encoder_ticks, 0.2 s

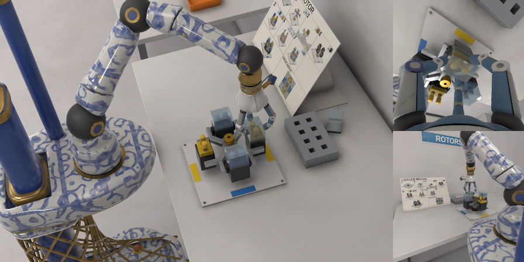R joints -30 40 -62 95 37 68 49, 526 -99 1045, 0 -1 -100, 1 -100 1, 47, tips 0 -30 145, 29 15 146, -28 16 146. Torso joints 582. Base. Camera 187 -1286 2358, 10 68 -73, 96 -26 -11
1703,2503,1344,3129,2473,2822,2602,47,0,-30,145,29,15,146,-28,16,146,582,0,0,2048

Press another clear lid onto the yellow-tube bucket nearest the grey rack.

1703,2507,1345,3126,2471,2825,2604,48,0,-31,145,30,16,146,-29,16,146,582,0,0,2048
